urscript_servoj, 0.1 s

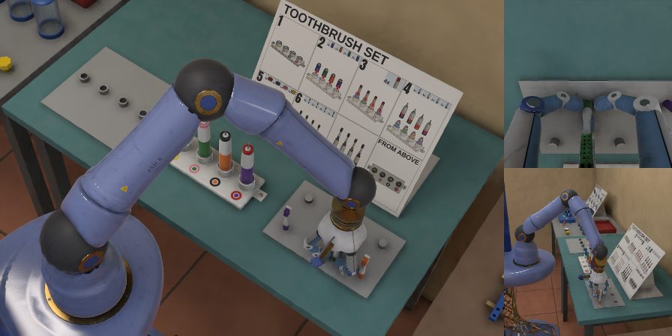R joints 16 44 -37 100 34 48 -129, 411 -325 865, -1 0 -100, 50 87 0, 18, tips 0 -16 133, 16 9 132, -15 9 133. Torso joints 530. Base. Camera -285 -560 2186, 48 31 -82, 58 -81 4
servoj([0.2788, 0.7691, -0.6422, 1.7438, 0.5898, 0.8390, -2.2435])
rq_move(222)
set_thumb([0.000, -0.016, 0.133])
set_index([0.016, 0.009, 0.132])
set_middle([-0.015, 0.009, 0.133])
set_torso([0.530])
set_base([0.000, 0.000, 0.0000])

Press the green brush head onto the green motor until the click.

servoj([0.2801, 0.7746, -0.6412, 1.7469, 0.5984, 0.8304, -2.2504])
rq_move(237)
set_thumb([0.000, -0.012, 0.133])
set_index([0.012, 0.007, 0.132])
set_middle([-0.010, 0.006, 0.133])
